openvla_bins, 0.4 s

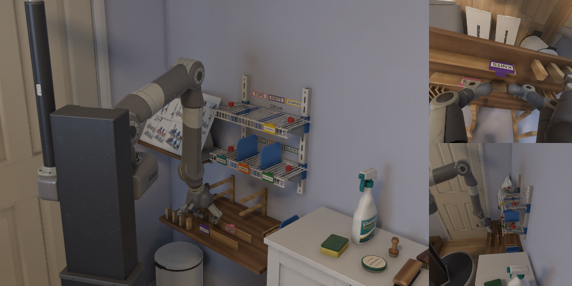R -31 319 2245, 22 77 60, -81 -20 55, 29, tips 0 -27 158, 30 124 157, 0 25 160, -30 124 157. Base. Camera 1131, 0 -94 -34

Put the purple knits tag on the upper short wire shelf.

127 134 129 129 130 125 49 128 128 128 128 128 128 128 128 128 128 128 128 128 128 128
